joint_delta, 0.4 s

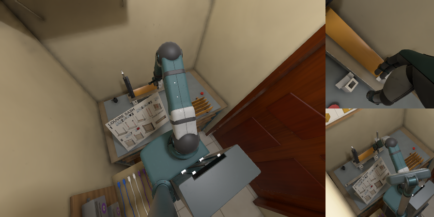R joints 15 49 98 5 -12, 627 -149 935, -17 -8 -98, 98 -10 -16, 40, tips 15 20 124, 24 75 126, 6 76 125. Torso joints 759. Base. Camera -1 140 1695, 45 -25 -86, -49 -87 0

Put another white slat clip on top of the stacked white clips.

R505522513500550502t500498500i500500500m500499500 B500500500
